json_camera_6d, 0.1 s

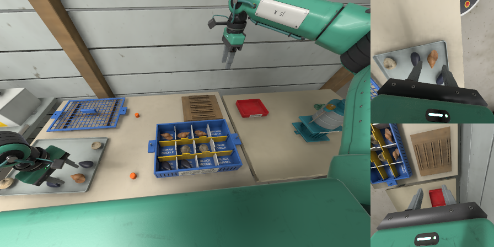R 188 -280 569, 0 61 79, -10 -79 61, 50. L -453 191 475, 0 61 79, -34 74 -58, 52. Base. Camera 580, 0 -61 -79
{"right": {"position": [0.188, -0.280, 0.569], "rotation": [-0.995, 0.075, -0.060, -0.096, -0.790, 0.606], "gripper": 0.050}, "left": {"position": [-0.453, 0.191, 0.475], "rotation": [0.941, 0.270, -0.206, -0.340, 0.741, -0.579], "gripper": 0.052}, "base": [0.000, 0.000, 0.000]}

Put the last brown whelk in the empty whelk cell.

{"right": {"position": [0.188, -0.280, 0.569], "rotation": [-0.995, 0.075, -0.061, -0.097, -0.790, 0.606], "gripper": 0.050}, "left": {"position": [-0.455, 0.202, 0.489], "rotation": [0.941, 0.269, -0.205, -0.338, 0.742, -0.579], "gripper": 0.052}, "base": [0.000, 0.000, 0.000]}
